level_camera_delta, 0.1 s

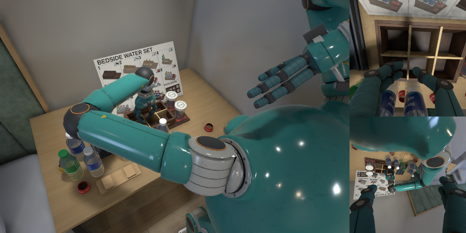R 208 250 325, -62 78 9, -46 -28 -84, 126, tips 0 -75 146, 12 74 147, -12 74 147. L -73 686 592, 0 100 1, 84 0 54, 19, tips 0 19 146, 12 -18 147, -12 -18 147. Base. Camera 775, 6 75 66, 100 -9 0

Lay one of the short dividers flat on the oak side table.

R500500500t500500500i500500500m500500500 L500509500499500499498t500498500i500501500m500501500 B500500500
